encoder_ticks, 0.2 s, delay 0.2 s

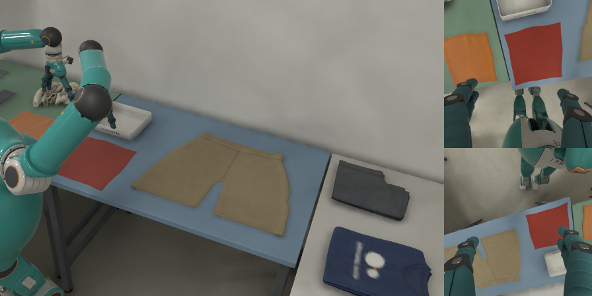R joints -16 147 56 108 -38 85 142, 324 -182 1193, 0 0 -100, 0 100 0, 126, tips 0 -75 146, 12 74 147, -12 74 147. L joints 98 56 -56 104 -76 106 -17, 419 129 1110, 0 0 -100, 0 -100 0, 126, tips 0 75 145, 12 -74 147, -12 -74 147. Torso joints 478. Base. Camera -577 -1216 2093, 69 41 -60, 57 -82 9
1868,3715,2682,3280,1613,3015,3658,126,0,-75,146,12,74,147,-12,74,147,3166,2681,1407,3232,1185,3254,1856,126,0,75,145,12,-74,147,-12,-74,147,478,0,0,2048

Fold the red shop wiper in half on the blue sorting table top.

1867,3716,2682,3279,1613,3015,3657,126,0,-75,146,12,74,147,-12,74,147,3166,2680,1406,3231,1185,3254,1855,126,0,75,145,12,-74,147,-12,-74,147,478,15,-11,2060
